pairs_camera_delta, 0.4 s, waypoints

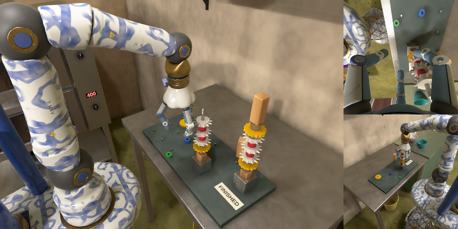R 27 36 717, 5 81 58, 100 -1 -9, 63, tips 0 -39 147, 34 20 147, -34 20 146. Base. Camera 661, -5 -81 -58

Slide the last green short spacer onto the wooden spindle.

position x=-38 y=+72 z=+114 rotation rx=+1.3 ry=+22.7 rz=+16.5 grip=-1 thumb thumb_x=+0 thumb_y=+0 thumb_z=+0 index index_x=+0 index_y=+0 index_z=+0 middle middle_x=+0 middle_y=+0 middle_z=+0 | base forward=+0 left=+0 turn_left=+0.0
